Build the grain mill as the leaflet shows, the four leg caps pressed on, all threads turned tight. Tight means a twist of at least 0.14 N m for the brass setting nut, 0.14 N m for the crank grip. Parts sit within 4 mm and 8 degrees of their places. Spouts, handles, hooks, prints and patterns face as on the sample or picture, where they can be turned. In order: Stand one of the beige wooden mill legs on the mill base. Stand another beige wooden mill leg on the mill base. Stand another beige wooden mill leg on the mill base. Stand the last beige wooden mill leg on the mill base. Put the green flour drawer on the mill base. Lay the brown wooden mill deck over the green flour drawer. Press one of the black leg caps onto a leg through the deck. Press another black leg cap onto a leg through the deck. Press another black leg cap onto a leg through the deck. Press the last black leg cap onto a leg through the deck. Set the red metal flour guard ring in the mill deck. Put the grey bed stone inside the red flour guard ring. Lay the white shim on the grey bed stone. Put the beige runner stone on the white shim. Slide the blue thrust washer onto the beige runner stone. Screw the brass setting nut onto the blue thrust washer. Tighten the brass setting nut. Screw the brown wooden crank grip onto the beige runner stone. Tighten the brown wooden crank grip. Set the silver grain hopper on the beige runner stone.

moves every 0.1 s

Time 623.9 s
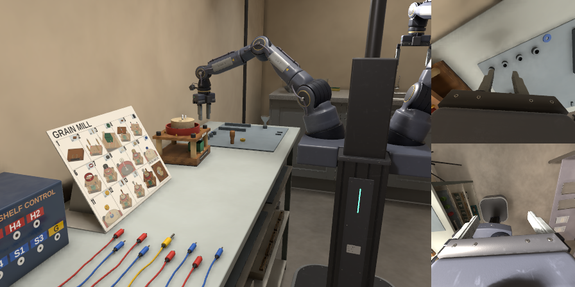C515 R723520664500600500594500466110e727467585 L487590697500600500574500567040e554501669

L514519546500493501500
L515520547501493500500
L515520547501493500500
L514520547501493500500
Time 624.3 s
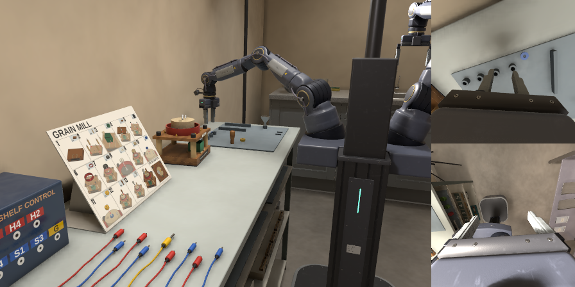C515 R723520663500600500594500466110e726467585 L493599718500600500566500575040e556512678

L513518542501493500500
L511518535500494500500
L507516521500497500500
L503514509
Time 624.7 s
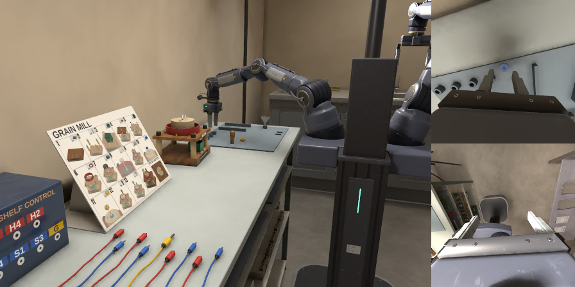C515 R723520664500600500594500466110e726467585 L497607731500600499561500579040e556525684

L500506501
hold
L501499498
hold
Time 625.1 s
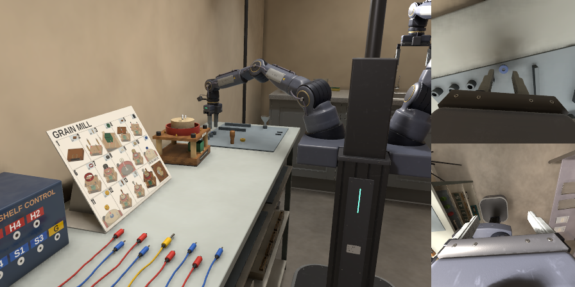C515 R723520663500600500594500466110e726467585 L497608731500600500561500579040e555526684

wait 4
L500499498
hold
hold
hold
L501505499
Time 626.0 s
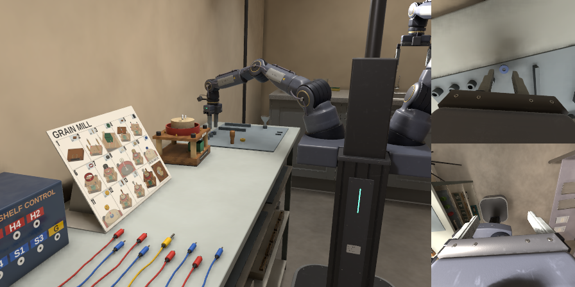C515 R723520663500600500594500466110e726467585 L496608731500600500561500579040e555526684

L501511500
L501514500
L501512500
L501507499
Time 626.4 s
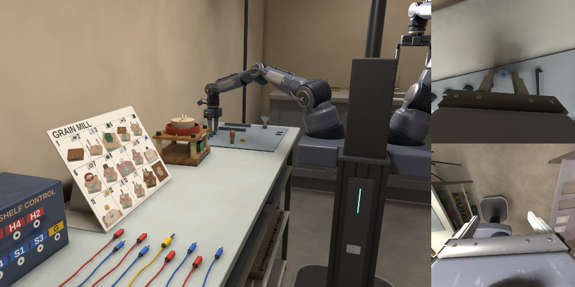C515 R723520664500600500594500466110e726467585 L497614731500600500561500579040e555530684

hold
hold
L501498499501500500476
hold
hold
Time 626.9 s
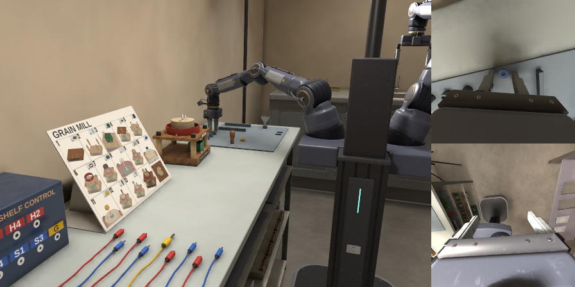C515 R723520663500600500594500466110e726467585 L497614731500600500561500579040e555530684

hold
hold
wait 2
L500499499500500500493
L500499499500500500504
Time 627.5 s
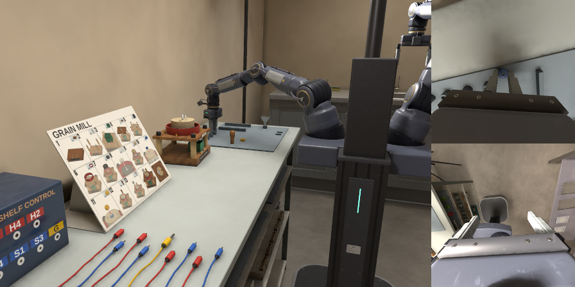C515 R723520663500600500594500466110e726467585 L497614731500600500561500579022e555530684

hold
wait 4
L501492499
L500484497500499501500
L498474489500497500500
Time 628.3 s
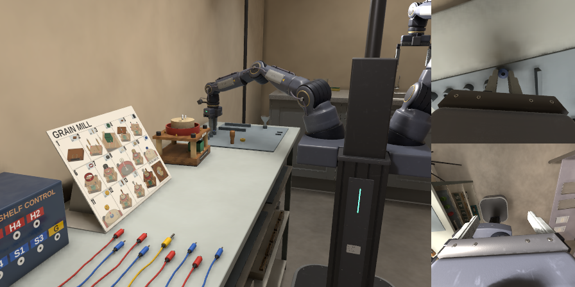C515 R723520664500600500594500466110e726467585 L497611731500600500561500579022e555528684

L495469478500494500500
L491470465500489500500e505468491
L488474455500484500500
L487477450500482500500
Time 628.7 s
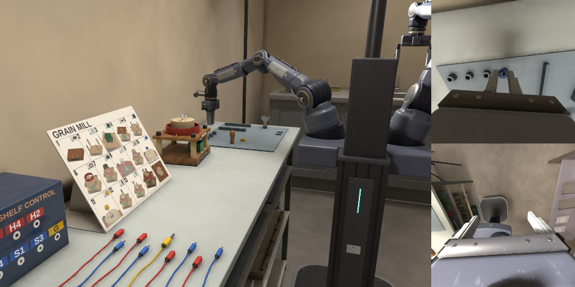C515 R723520663500600500594500466110e726467585 L493599717500600501547500588022e557514680

L487478450499483500500
L486477450499483500500
L486477449500482499500
L487478450500482499500
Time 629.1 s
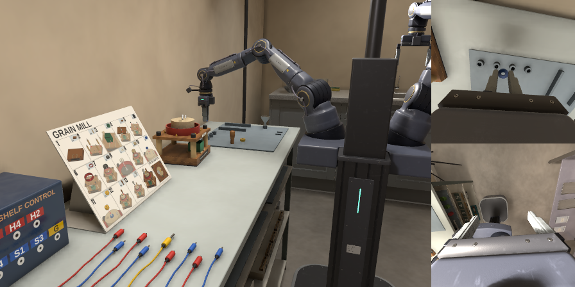C515 R723520663500600500594500466110e726467585 L487590696500600500523500597022e556503672

L487478449500482500500
L487478450500483500500e497487486
L486478451500483500500
L486478451500483500500
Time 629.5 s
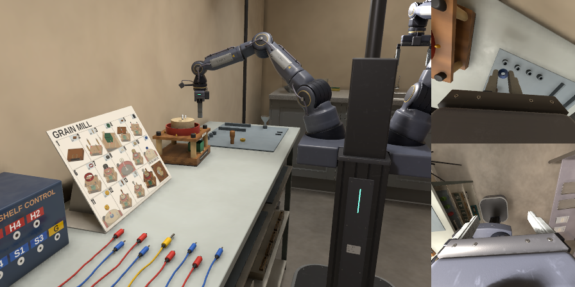C515 R723519663500600500594500466110e727467586 L482582677500600501500499600022e554497665

L486478450499482500500
L487477449500482500500
L487478450500483500500
L486478449500483500500
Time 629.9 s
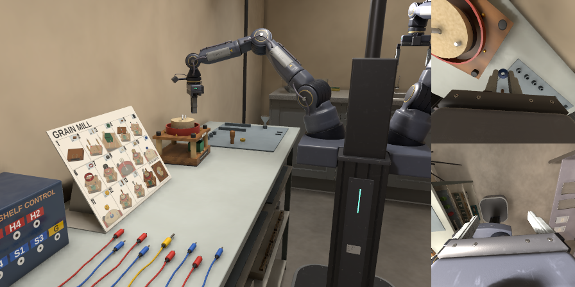C515 R723520663500600500594500466110e727467586 L475572654500600501471500596022e550493658

L486479449500483500500
L487481449500482500500
L487483449500482500500
L488489455500485500500
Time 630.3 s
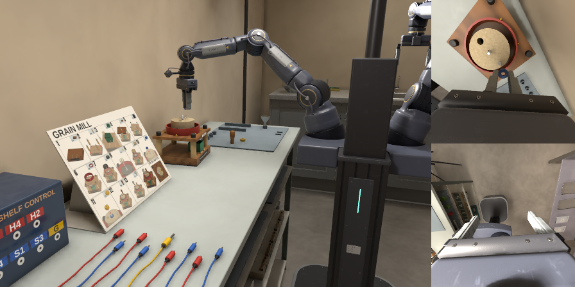C515 R723520663500600500594500466110e727467586 L469564632500600501447500585022e544495650

L491495465500489500500
L495503479499494500500
L498508489
L500506496500500501500
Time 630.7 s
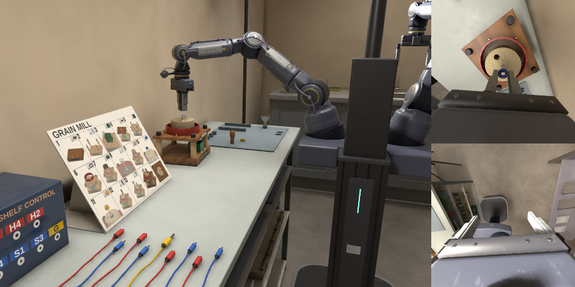C515 R723519663500600500594500466110e727467586 L466565622500600500438500579022e540498646

hold
L501499500
hold
hold
hold
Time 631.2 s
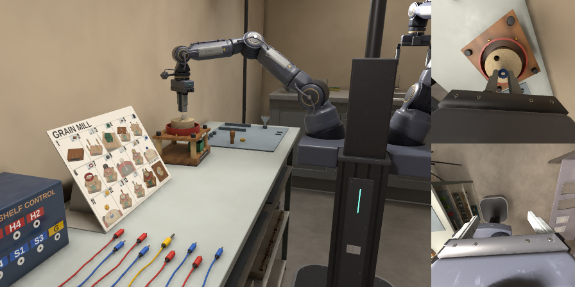C515 R723519663500600500594500466110e727467586 L466565622500600500438500579022e540497646

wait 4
L501500500
hold
L501499499
hold
L501499499
L501501499
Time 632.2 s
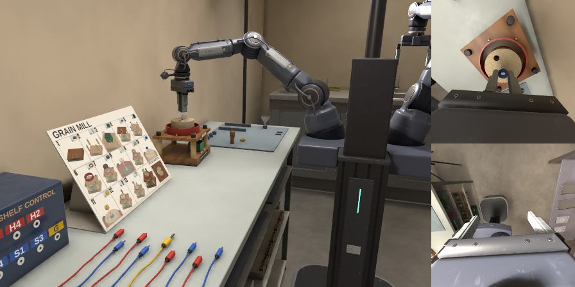C515 R723519663500600500594500466110e727467586 L466565622500600500438500579022e540497646

L501503499e498505504
L501504499e498505504
L501505500e498503502
L500504499500499500500
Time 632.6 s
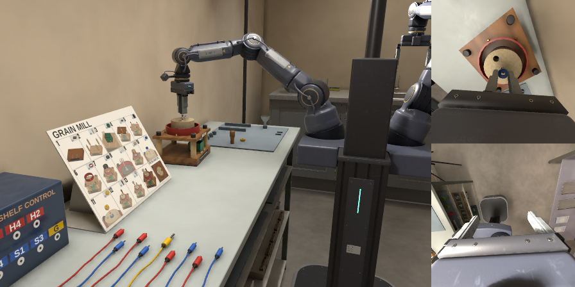C515 R723519663500600500594500466110e727467586 L466567622500600500438500579022e539499647

L501504499
L501503499
L501503499
hold
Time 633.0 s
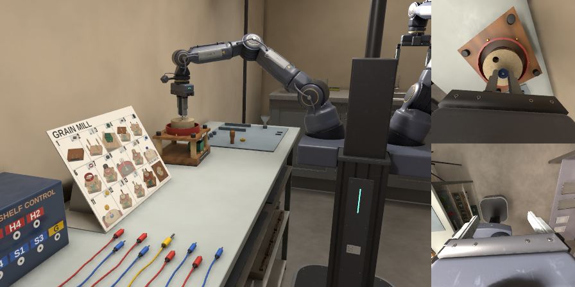C515 R723519663500600500594500466110e727467586 L466569622500600500438500578022e539499648

hold
hold
L501504499
L501508499
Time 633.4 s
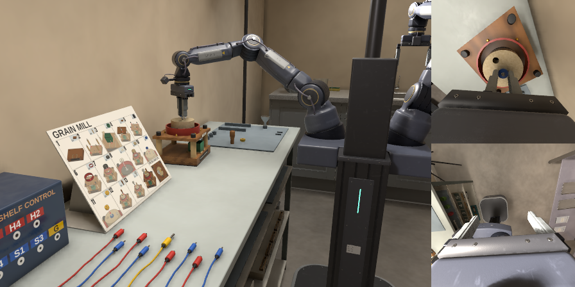C515 R723519663500600500594500466110e727467586 L466571622500600500437500578022e539500648

L501509499
L501507499
hold
L501500499
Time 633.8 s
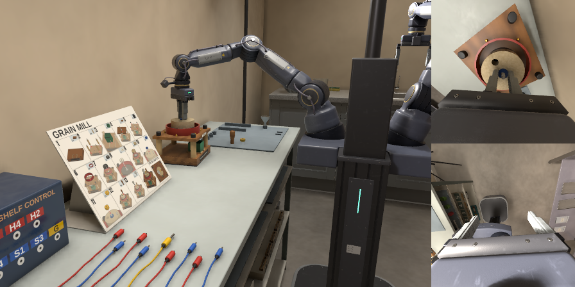C515 R723519663500600500594500466110e727467586 L466573622500600500437500578022e538501648

hold
hold
L501499499500500500513
hold
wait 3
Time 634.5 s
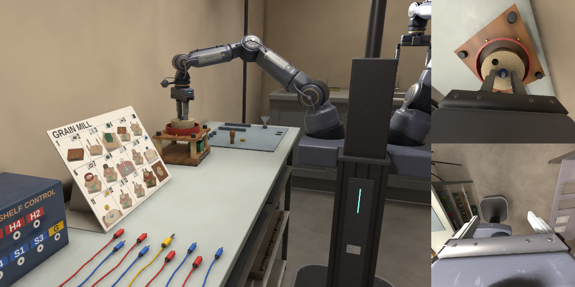C515 R723519663500600500594500466110e727467586 L466573622500600500438500578035e538501648

hold
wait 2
L501492499
L502484500500500500507
L507474504500499500500
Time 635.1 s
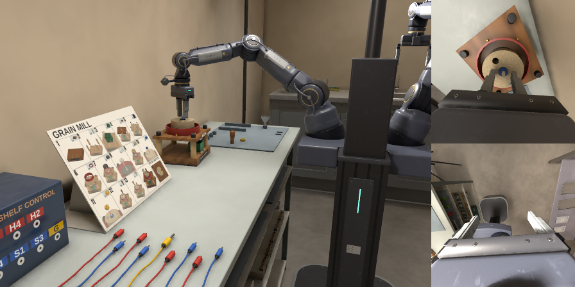C515 R723519663500600500594500466110e727467586 L466570622500600500437500578035e539499648

L514469511500497500500
L524472520500493500500
L534482528500490500500
L540494534500488500500
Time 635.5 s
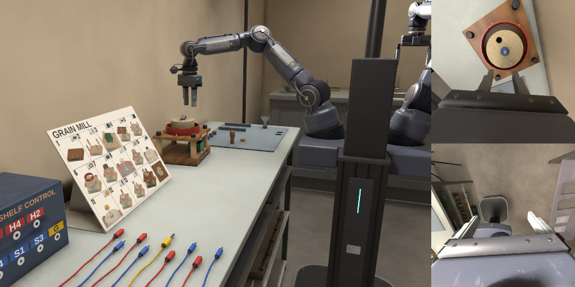C515 R723519663500600500594500466110e727467585 L475560631500600500430500572042e550489651

L541506533500488500500e537477511
L540516534500488499500
L538520533500488499500
L539523532500488500500
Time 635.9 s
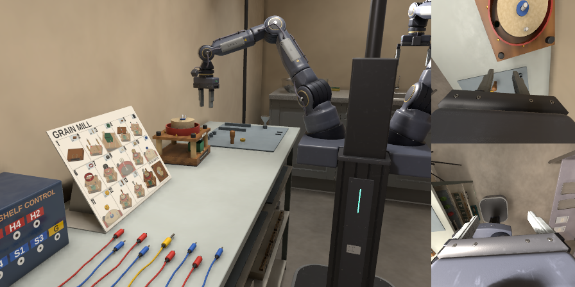C515 R723520663500600500594500466110e727467586 L492565646500600500418500558042e565480655

L538524531501488500500
L537524532501488500500
L537525532500487500500
L538525532500487500500
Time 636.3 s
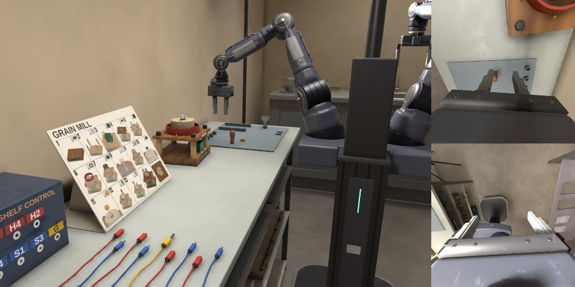C515 R723520663500600500594500466110e727467585 L506575658500600500410500544042e576478658

L538525532500488499500
L537524531500488499500e523508522
L537526531500488500500
L535528529501488500500
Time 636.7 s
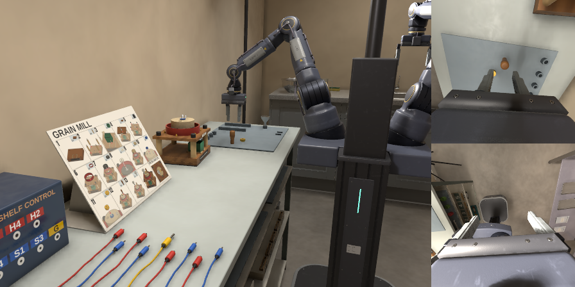C515 R723520664500600500594500466110e727467585 L524587674500600499403500525042e586481667

L533531527501488500500
L523534518500493500500
L514536511500497500500
L505529503
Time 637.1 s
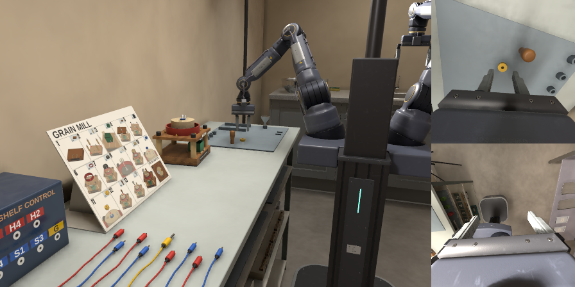C515 R723520664500600500594500466110e726467585 L535602683500600499401500513042e589488676

L501519500
L500509499
hold
hold
